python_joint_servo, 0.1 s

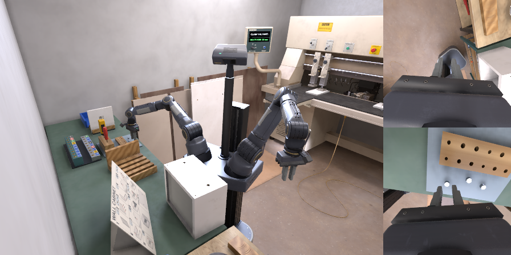R joints 115 55 72 63 -62 75 -53, 110 -755 62, 0 0 -100, -6 -100 0, 24. L joints -8 -14 -34 98 -26 85 19, 262 458 322, 1 1 -100, 70 -71 0, 20. Torso joints 577. Base. Camera 1149 618 946, -72 -54 -43, -60 80 -1
right.servo_j([2.015, 0.959, 1.263, 1.097, -1.087, 1.315, -0.924])
right.gripper.move(0.024)
left.servo_j([-0.137, -0.241, -0.589, 1.706, -0.451, 1.478, 0.338])
left.gripper.move(0.020)
torso.move(0.577)
base.move(0.000, 0.000, 0.000)

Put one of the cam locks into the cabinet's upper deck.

right.servo_j([2.010, 0.978, 1.247, 1.100, -1.096, 1.293, -0.921])
